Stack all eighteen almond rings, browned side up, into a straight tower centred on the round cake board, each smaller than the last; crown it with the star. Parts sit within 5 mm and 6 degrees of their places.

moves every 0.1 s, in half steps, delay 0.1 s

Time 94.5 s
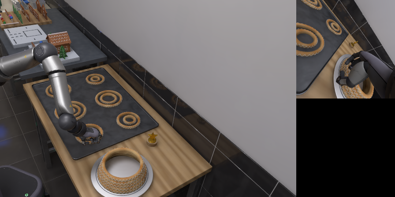C536 R452728468501600500586500551013t514521590i514558592m505536562r492534555e404636500

R428510597502448501500
R429512595500448500500
R429514595500448500500
R431514596500448500500
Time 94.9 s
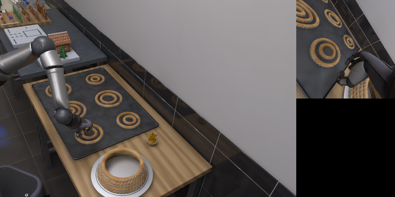C536 R441730484500600500568500573013t514521590i514558592m505536562r492534555e402631504

R430516598502446501500
R431520596502446501500
R429522595500446500500e490490522
R431524596500448500500e490490522
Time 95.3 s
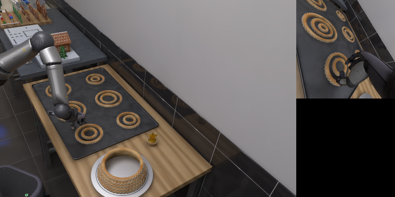C536 R430733499500600500544500590013t514521590i514558592m505536562r492534555e399628509

R430524593500448500500e490494522
R431526594500448500500e494498524
R432530592499448502500
R438540584499450502500
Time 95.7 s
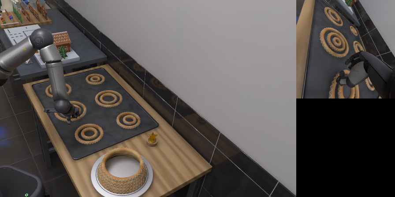C536 R419737514501600500517500599013t514521590i514558592m505536562r492534555e398627513

R446548570502456501500
R463550549502468501500
R476546529
R488530512
